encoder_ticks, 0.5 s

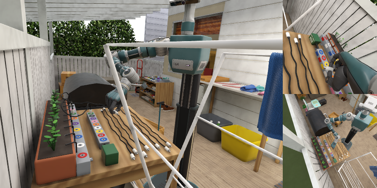R joints 62 54 -90 122 18 -67 71, 506 -124 104, 16 -10 -98, 97 20 14, 1, tips 17 35 106, 21 57 107, 6 45 62, -10 42 56, -22 42 51. Torso joints 811. Base. Camera 1053 484 421, -76 -61 -25, -64 77 6
2754,2658,1022,3435,2248,1285,2858,1,17,35,106,21,57,107,6,45,62,-10,42,56,-22,42,51,811,0,0,2048

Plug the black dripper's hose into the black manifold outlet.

2781,2730,966,3526,2139,1214,2701,0,19,47,99,21,46,101,6,45,62,-10,42,56,-21,41,51,811,0,0,2048
